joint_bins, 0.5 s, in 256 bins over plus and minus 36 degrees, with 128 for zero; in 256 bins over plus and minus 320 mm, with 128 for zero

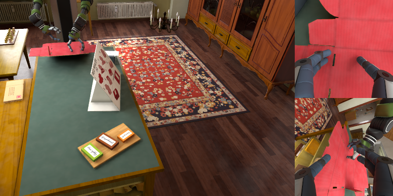R joints 5 -27 101 36 -67 -73, 350 -67 67, 50 82 -28, 25 17 95, 66, tips 0 -42 145, 12 41 147, -12 41 147. L joints -15 -2 82 40 -47 71, 549 72 22, 58 6 -81, -1 -100 -7, 67, tips 0 41 144, 12 -39 147, -12 -47 146. Torso joints 738. Base. Camera 2434 101 942, -75 25 -61, 27 96 6

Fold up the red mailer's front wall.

117 145 92 154 146 147 134 128 128 128 128 128 128 128 128 128 128 128 128 128 128 128 106 128 127 128 128 128 128 128 128 128 128 128 128 128
